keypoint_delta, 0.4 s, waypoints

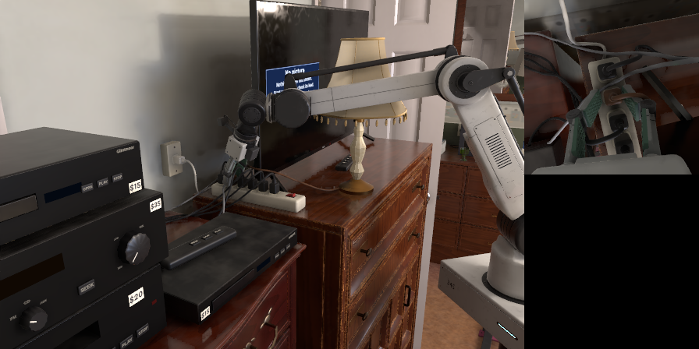R -97 398 1220, -28 89 36, 59 -14 80, 33. Base. Camera 1693, -1 30 95, 100 2 0

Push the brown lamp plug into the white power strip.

R500495500507502501502503494 B500500500
